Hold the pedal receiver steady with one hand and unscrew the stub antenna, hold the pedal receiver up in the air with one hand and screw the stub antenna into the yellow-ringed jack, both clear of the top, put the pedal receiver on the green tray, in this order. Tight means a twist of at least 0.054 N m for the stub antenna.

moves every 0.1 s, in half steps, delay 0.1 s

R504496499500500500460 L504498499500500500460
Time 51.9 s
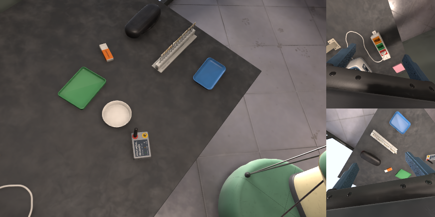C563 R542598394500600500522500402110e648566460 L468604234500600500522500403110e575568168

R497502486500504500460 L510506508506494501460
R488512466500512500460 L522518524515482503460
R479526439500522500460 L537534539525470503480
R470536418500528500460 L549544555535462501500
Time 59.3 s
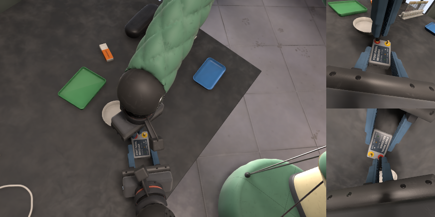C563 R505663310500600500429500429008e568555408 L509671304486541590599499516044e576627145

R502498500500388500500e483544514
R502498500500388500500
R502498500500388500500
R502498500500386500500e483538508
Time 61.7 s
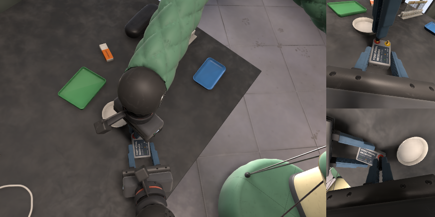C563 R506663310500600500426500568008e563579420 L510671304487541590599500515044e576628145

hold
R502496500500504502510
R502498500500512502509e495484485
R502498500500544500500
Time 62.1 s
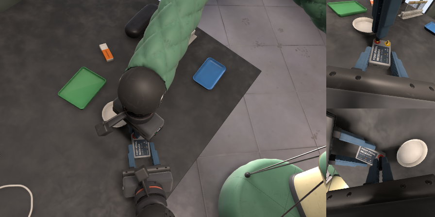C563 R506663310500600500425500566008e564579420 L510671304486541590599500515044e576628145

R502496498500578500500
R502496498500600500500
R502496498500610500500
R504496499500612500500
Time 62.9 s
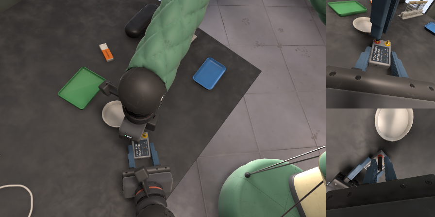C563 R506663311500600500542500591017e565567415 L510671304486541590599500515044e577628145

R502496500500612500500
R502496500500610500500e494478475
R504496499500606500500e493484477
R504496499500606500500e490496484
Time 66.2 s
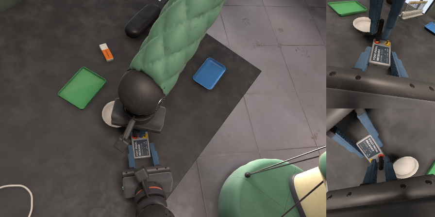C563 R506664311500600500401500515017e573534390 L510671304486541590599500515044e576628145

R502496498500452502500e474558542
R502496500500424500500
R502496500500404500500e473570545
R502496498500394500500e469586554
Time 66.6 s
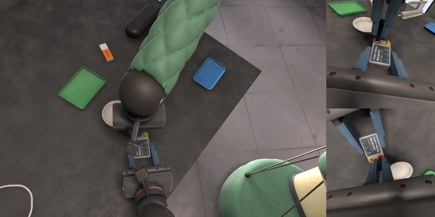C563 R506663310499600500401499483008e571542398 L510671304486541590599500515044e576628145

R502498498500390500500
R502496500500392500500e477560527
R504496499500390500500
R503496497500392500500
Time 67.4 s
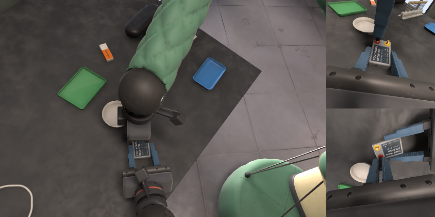C563 R506663310500600500515500401008e566561412 L510671304486541590599500515044e577628145

R504496499500390502500
R504496499500390502500e485534505
R504496499502392500500
R502496500502392500500
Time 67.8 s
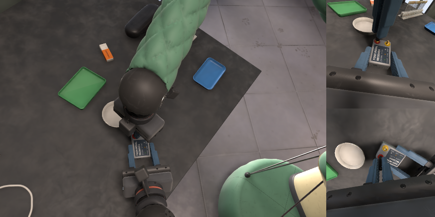C563 R506663310499600500580501440008e566566414 L510671304486541590599500515044e577628145

R502496500500390500500e486534503
R502496500500390500500
R502496500500390502500
R502496500500388502500e485528499
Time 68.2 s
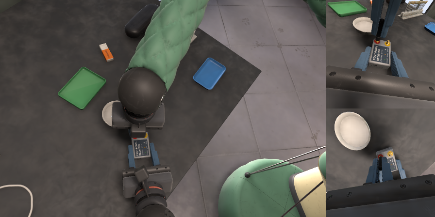C563 R506663310500600500599500514008e565572417 L510671304486541590599500515044e576628145

R504496499502390502500
R502496500502392500500
R502496498500396500500e491498486
R502496498500394500500
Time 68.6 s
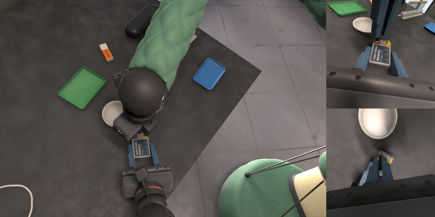C563 R506663310500600500561500580008e564575418 L510671304486541590599500515044e577628145

R502496498500394502500
R502494500500392502500
R502494500500390502500
R502494500500392500500e490522500
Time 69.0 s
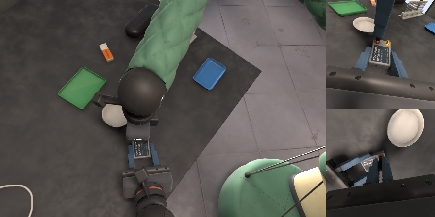C563 R506663310500600500488500599008e564575418 L509671304486540590599500515044e577628145

R504492499500408500500
R504494499500450500500
hold
R502494498
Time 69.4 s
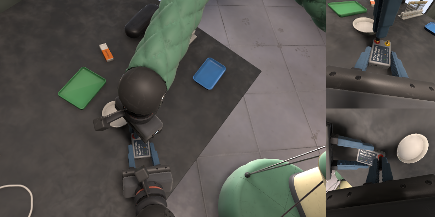C563 R506663310500600500434500575008e564578419 L510671304486540590599500515044e577628145

hold
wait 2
R502492500
R502490498
hold
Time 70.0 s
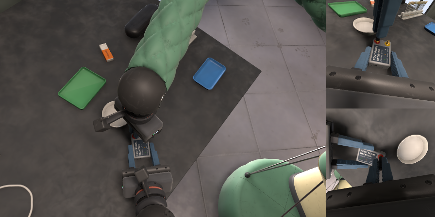C563 R506663310500600500433500574008e564578419 L509671304486540591599500515044e577628145

hold
hold
R502496500500504502510
R502496500500512502509e495486485
R502496500498544500500e498470480
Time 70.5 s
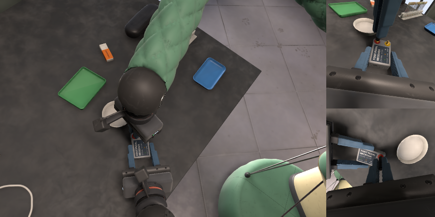C563 R505663310500600501434499575008e564577419 L509671304486540591599500515044e577628145

R502496500498576500500
R502498500500596500500
R502498500500604500500
R503498497500608500500e494482481
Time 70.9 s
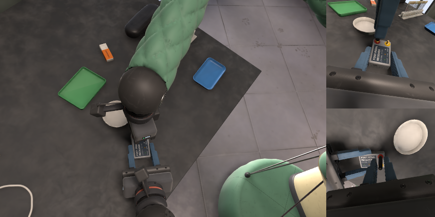C563 R505663310499600500475500597017e565571416 L510671304486541590599500515044e577628145

R504496499500612500500
R502496500500612500500
R502496498500608500500e493482479
R502496498500610500500
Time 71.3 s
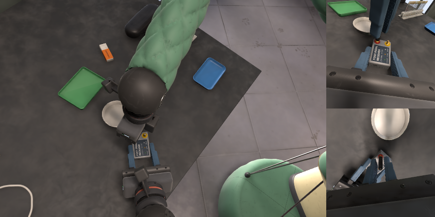C563 R505663310500600500551500586017e566565414 L510671304486541590599500515044e577628145

R502498500500612500500
R502496500500610500500e492492483
R504496499500608500500
R502498500500608500500
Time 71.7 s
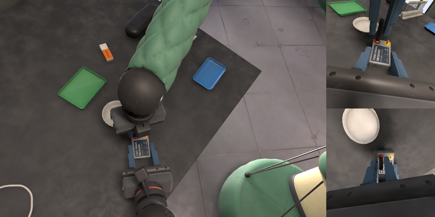C563 R505663310500600500597500525017e567560411 L510671304486541590599500515044e576628145

R502496498500608500500e494476473
R503496497500612500500
R504496499498612500500
R502496500500612502500
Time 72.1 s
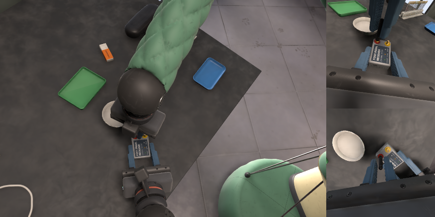C563 R505663310500600500586500449017e568555408 L510671304486541590599500515044e576628145

R502496500500610500500
R502496498500612500500
R502496500500610500500
R502496500500610500500
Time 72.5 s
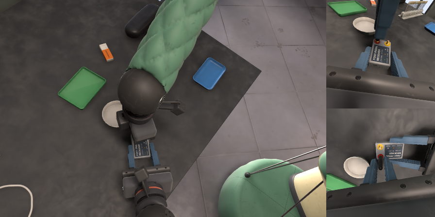C563 R505663310500600500523500403017e570546401 L510671304486541590599500515044e576628145

R502496500498612500500
R502496500498606500500e497474458
R503496497500602500500e493480460
R503496497500604500500e489490470
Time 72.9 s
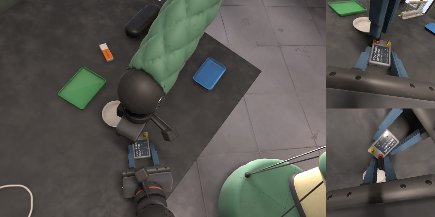C563 R505663310500600500448499415017e572537393 L510671304486541590599500515044e576628145

R502496500500606500500e488500482
R502498500500608500500e486510491
R502498500500610500500e486512493
R503496497500590500500e486512493
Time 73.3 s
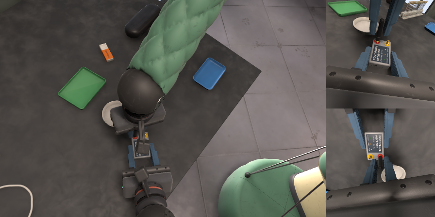C563 R505663310500600500403500474017e573534390 L510671304486541590599500515044e576628145

R502494498500550502500
R502496500500514502500
hold
hold
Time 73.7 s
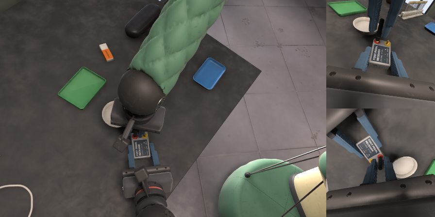C563 R505663310499600500401499516017e573534390 L510671304486541590599500515044e576628145

hold
hold
R503498497
hold
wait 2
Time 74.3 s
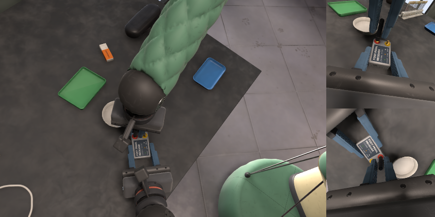C563 R505663310499600500401499515017e573534390 L510671304486541590599500515044e576628145

R502496500500494500483e480526511
R502498500500482498500e474546530
R502498500500452498500e470562543
R502500502500422500500
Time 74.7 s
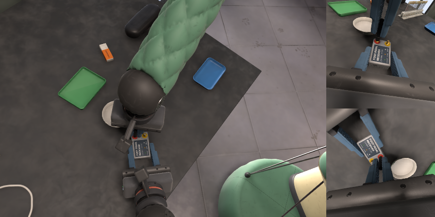C563 R506663310500600500400500506008e572537393 L510671304486541590599500515044e576627145

R502500500500404502500e472570543
R502500500500394500500e469588554
R502500500500392500500e471584545
R502500500500390500500
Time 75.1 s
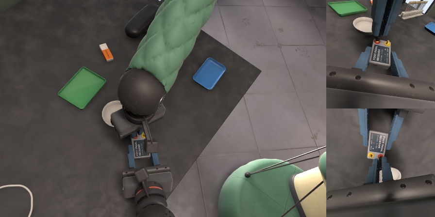C563 R506663310500600500420500440008e569550405 L509671304486541590599500515044e576627145

R502500500500390502500
R502498498500390502500
R502500500500392500500
R502500500500394500500
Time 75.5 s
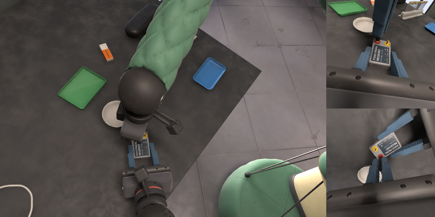C563 R506663310500600500486500401008e567559411 L509671304486541590599500515044e576627145

R502500498500394500500
R502500498500390502500
R502500498500388502500
R502500498500390502500
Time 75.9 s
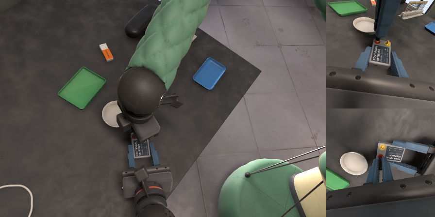C563 R506663310500600500558500419008e566564413 L509671304486541590599500515044e576628145

R502500498500390500500e484534503
R502500498500388500500
R502500498500388500500
R502498498500390502500e486530503
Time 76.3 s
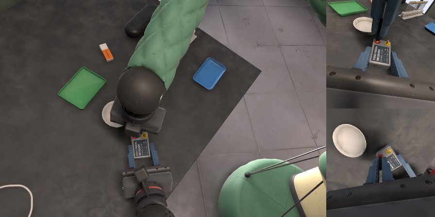C563 R505663310500600500599500485008e565569416 L509671304486541590599500515044e576627145

R502500498500390502500
R502500500500390500500
R502500498500390500500e488526503
R503500497500394502500e489516496
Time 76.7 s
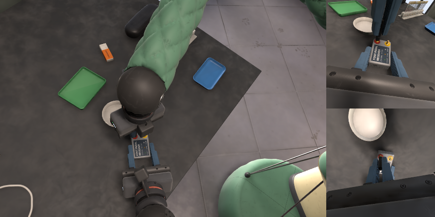C563 R505663310500600500581500559008e564574417 L509671304486541590599500515044e576627145

R503498497500392502500e491496488
R503498497500392500500
R504498499500388500500
R502498500500388500500
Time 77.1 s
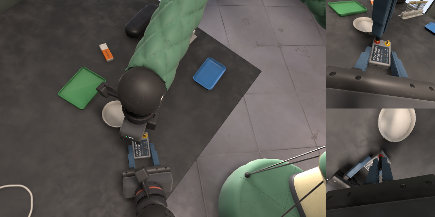C563 R505663310500600500516500599008e564574418 L510671304486541590599500515044e577627145

R502496500500390500500
R502496500500394500500
R502496500500414502500
R502496500500452502500
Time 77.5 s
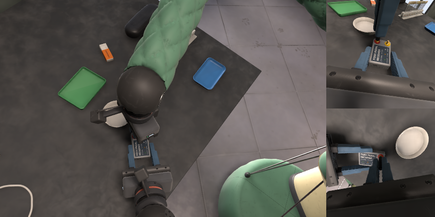C563 R505663310500600500443500582008e564576419 L509671304486541590599500515044e576627145

hold
hold
R502498500500504500510e493492487
R502498500500512500509e496476480
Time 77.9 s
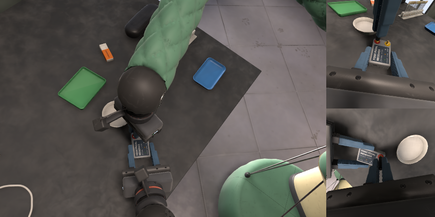C563 R505663310500600500433500575008e564577419 L509671304486541590599500515044e576627145

R502500500500544500500e496466474
R502498500500576502500
R504496499500598502500
R504496499500606500500
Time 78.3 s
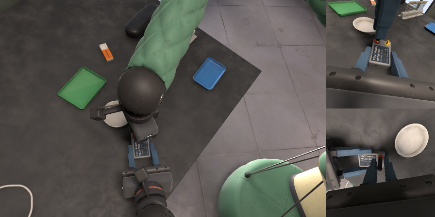C563 R505663311500600500466500594017e565570416 L510671304486541590599500515044e576628145

R502494498500610500500
R502496498500610500500e493482477
R502496500500612500500
R502498500500608500500
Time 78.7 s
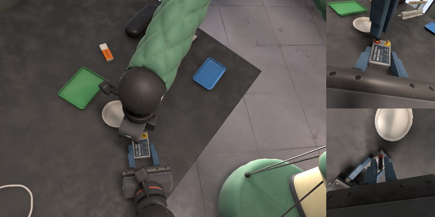C563 R505663310499600500543500590017e566564414 L510671304486541590599500515044e577628145

R502496500500608500500e491484477
R503496497500608500500e490494484
R502498500500610500500
R502496500500610500500
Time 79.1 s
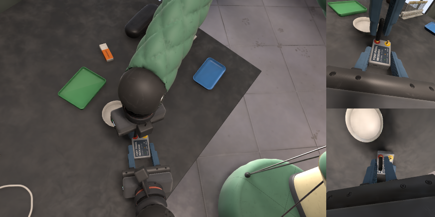C563 R505663311500600500594500535017e567560411 L510671304486541590599500515044e576628145

R502494498500612500500
R503496497500610500500
R502496500500612500500
R502496500498610500500
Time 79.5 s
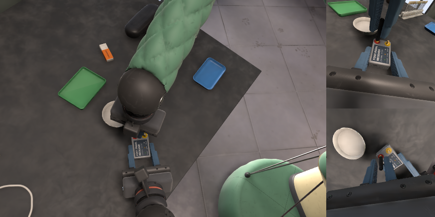C563 R505663310500600500591500458017e568553407 L510671304486541590599500515044e576628145

R502496500498610500500
R504496499500610500500
R502496498500608500500
R502496498500612500500
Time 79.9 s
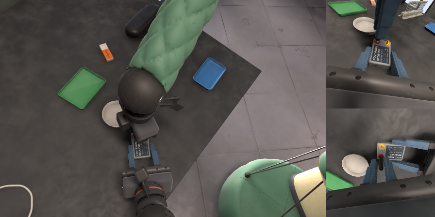C563 R505663311499600500534500406017e570544400 L510671304486541590599500515044e576628145

R502496500500612500500
R504496499500610500500e496472452
R504496499500610500500e490492472
R502498500498612500500e487506486
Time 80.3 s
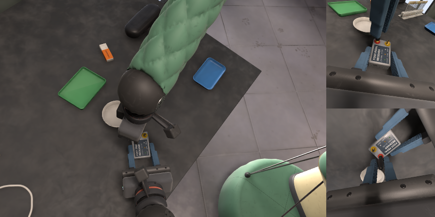C563 R505663310500600500456500410017e573535391 L510671304486541590599500515044e576628145

R502498500498612500500e486512493
R502496500500608500500e484512493
R502496498500608500500e484512493
R502496498500610500500e484512493
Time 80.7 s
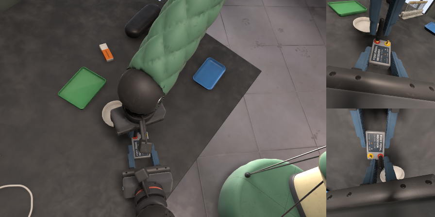C563 R505663311500600500405500468017e573534390 L510671304486541590599500515044e576628145

R504498499500586500500e486512493
R504496499500540500500
hold
hold
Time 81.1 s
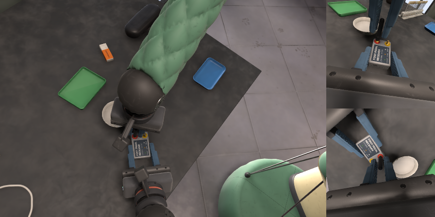C563 R505663311500600500401500516017e573534390 L510671304486541590599500515044e576628145

R502496498500498500483
R502496498500492500500e480522504
R502498498500480500500e476540524
R502498500500452500500e472560543
R502498500500424500500
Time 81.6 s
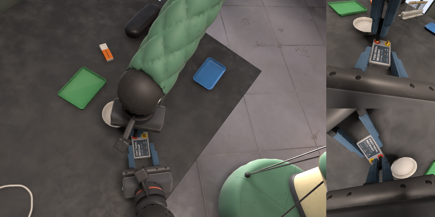C563 R505663310500600500400500510008e572536393 L509671304486541590599500515044e576627145

R502498500500404500500e471570545
R502498498500394502500e469588554
R502498500500392500500
R502498500500390500500
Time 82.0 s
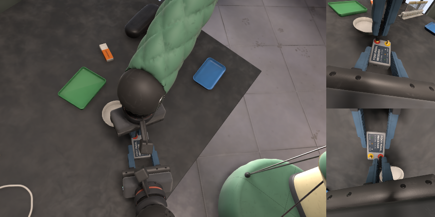C563 R505663310500600500414500449008e569549404 L509671304486541590599500515044e576627145

R502498498500392500500e479548517
R502498498500388502500
R502498500500390500500e485532507
R502498500500394500500
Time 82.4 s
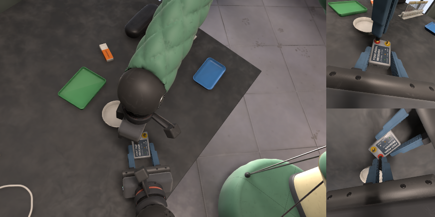C563 R505663310500600500476500403008e567559411 L509671304486541590599500515044e576627145

R502498500500392500500
R502498500500390502500
R502498500500390502500
R502498500502390502500
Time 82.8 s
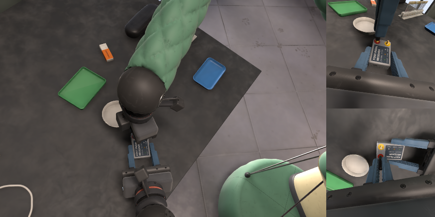C563 R505663310500600499550500414008e566564413 L509671304486541590599500515044e576627145

R502498498502392500500e482534502
R502498500500390500500
R502498500500390500500
R502498500500388502500e486528501
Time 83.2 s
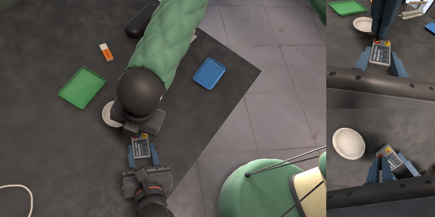C563 R505663310500600500597500475008e565569416 L509671304486541590599500515044e576627145

R502498498500390502500
R502498500500390502500e485532499
R502498500500392502500
R502498500500392502500
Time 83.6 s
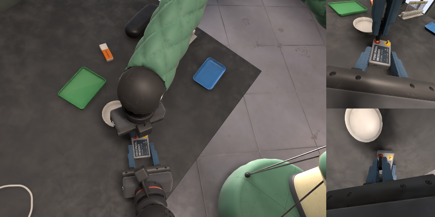C563 R505663310500600500586500551008e564574418 L509671304486541590599500515044e576627145

R502498498500394502500e491494486
R502498498500394502500
R502498498500394502500
R502496500500392500500
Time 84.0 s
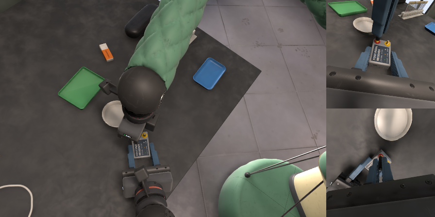C563 R505663310500600500526500596008e564574418 L509671304486541590599500515044e576627145

R502496500500390500500
R502494500500388502500e487528497
R502494500500412502500
R502494500500452500500
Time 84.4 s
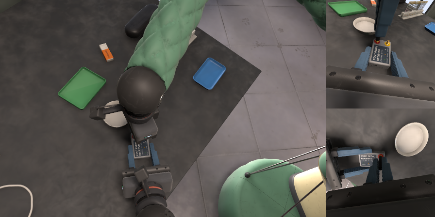C563 R505662310500600500451500587008e564577419 L509671304486541590599500515044e576627145

hold
R502494498500498502500
hold
hold
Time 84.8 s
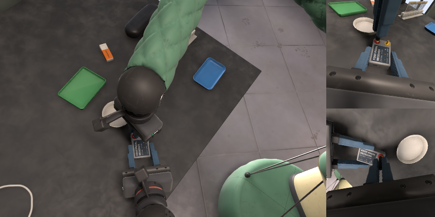C563 R505662310500600500433500574008e564578419 L509671304486540590599500515044e577628145

R502498500500504500510e492498490
R502500500500514500509e495482485
R502498498500544500500e498466480
R503496497500576502500
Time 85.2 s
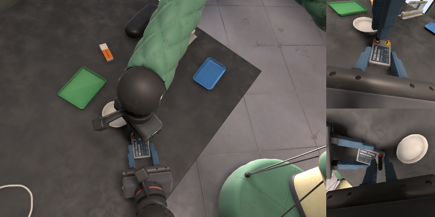C563 R505663310500600500436500577018e564576419 L509671304486541590599500515044e577628145

R502496498500596502500
R502498500500604500500
R502496500498610500500e494486483
R504496499500612500500
